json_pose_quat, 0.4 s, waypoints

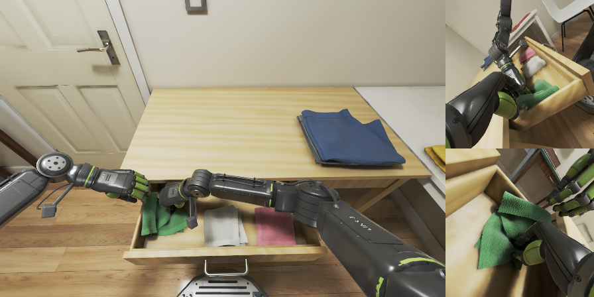R 383 177 700, 16 5 -99, 0 100 5, 2, tips 13 34 125, 22 52 126, 1 51 127, -13 47 122, -28 49 109. L 358 268 807, 5 -25 -97, 1 97 -25, 21, tips 15 -31 124, 21 -66 126, 3 -68 126, -14 -71 124, -30 -69 111. Base. Head 0 49. Camera 100 3 1346, 66 0 -75, 0 -100 0
{"right": {"position": [0.383, 0.177, 0.700], "rotation": [0.078, 0.002, 0.997, 0.024], "gripper": 0.002, "thumb": [0.013, 0.034, 0.125], "index": [0.022, 0.052, 0.126], "middle": [0.001, 0.051, 0.127], "ring": [-0.013, 0.047, 0.122], "little": [-0.028, 0.049, 0.109]}, "left": {"position": [0.358, 0.268, 0.807], "rotation": [0.027, 0.000, 0.992, -0.125], "gripper": 0.021, "thumb": [0.015, -0.031, 0.124], "index": [0.021, -0.066, 0.126], "middle": [0.003, -0.068, 0.126], "ring": [-0.014, -0.071, 0.124], "little": [-0.030, -0.069, 0.111]}, "base": [0.000, 0.000, 0.000], "head": [0.001, 0.852]}

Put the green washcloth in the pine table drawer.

{"right": {"position": [0.382, 0.176, 0.705], "rotation": [0.078, 0.002, 0.997, 0.021], "gripper": 0.000, "thumb": [0.019, 0.074, 0.106], "index": [0.019, 0.030, 0.115], "middle": [0.005, 0.038, 0.120]}, "left": {"position": [0.359, 0.270, 0.808], "gripper": 0.046, "thumb": [0.015, -0.016, 0.124], "index": [0.021, -0.076, 0.125], "middle": [0.004, -0.077, 0.125], "ring": [-0.012, -0.077, 0.122], "little": [-0.028, -0.079, 0.109]}, "base": [0.000, -0.001, 0.000], "head": [0.000, 0.852]}
